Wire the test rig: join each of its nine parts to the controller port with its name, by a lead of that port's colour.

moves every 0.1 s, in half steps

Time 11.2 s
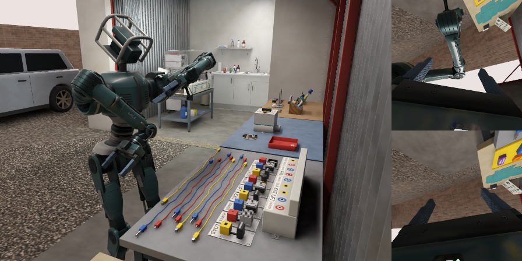C515 R420610495446556437575500434110e403527502 L462548544440534428554450432110e517513655

L560578459528432535500e497496477
L566596471532430535500
L580604480536422537500
L594602486536412542500
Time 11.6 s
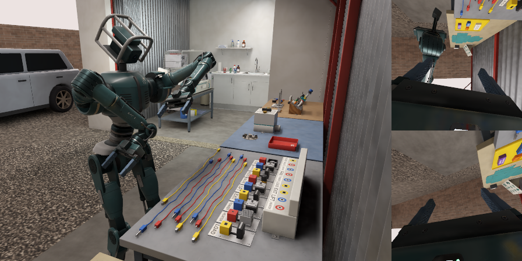C515 R420610495446556437575500434110e403527502 L476567537474542413592483464110e516512649

L606598495534402547500
L615600506533392553500
L610598523527390551500
L603600544525386546500e496518446
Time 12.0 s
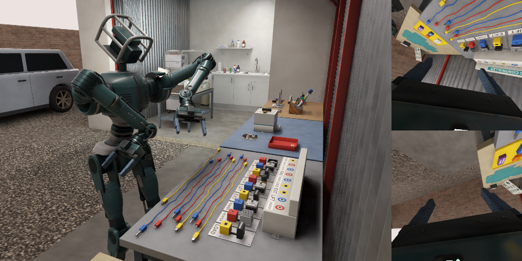C515 R420610495446556437575500434110e403527502 L498588538519562424591519538110e516515639

L587592565522388536500e491514446
L569582581521392527500e489516449
L550574593521394518500e490518451
L535558599521402509500e488520452
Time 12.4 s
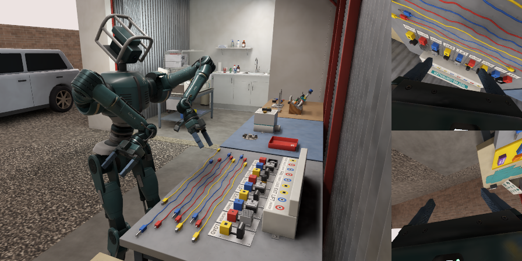C515 R420610495446556437575500434110e403527502 L514606555551579465530522593110e514518629

L518544601522408502500e491522457
L507532601522416495500e490522460
L496520593522424490500e488520461
L487508586522432486500e487516464
